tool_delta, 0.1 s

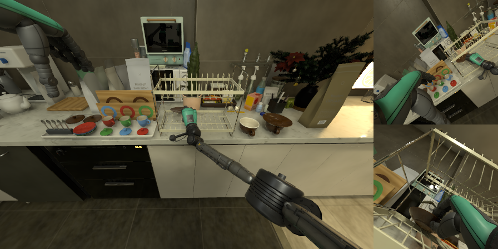R -19 368 630, -19 36 91, -7 -93 36, 0, tips 15 37 123, 22 52 125, 5 51 125, -10 43 56, -22 42 51. L -250 75 282, 0 99 17, 0 17 -99, 96, tips 15 12 123, 21 -106 124, 4 -106 125, -13 -107 122, -28 -104 102. Base. Head 0 30. Camera 472, 0 58 81, 100 0 0

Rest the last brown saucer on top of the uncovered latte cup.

R500510492490500500501t500519493i499491496m500490494r500500500l500500500 L500500500 B500500500 E500500
